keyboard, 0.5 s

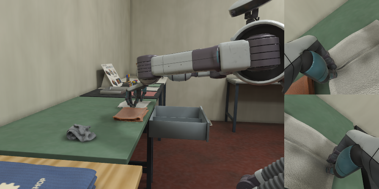R -20 325 1822, -9 100 3, -98 -9 19, 0, tips 21 43 154, 31 63 155, 6 64 155. L -63 325 1618, -10 100 3, 98 10 -19, 0, tips 22 -44 154, 29 -66 155, 6 -65 156. Base. Camera 1149, 0 16 99, 100 -1 0

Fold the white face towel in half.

R> d5 r41 s1 l1 x1 thumb 1 9 -6 index 0 -6 -3 middle 0 -3 -1 L> d5 r42 s1 l1 x1 thumb 1 -10 -5 index -1 7 -3 middle 0 3 -1
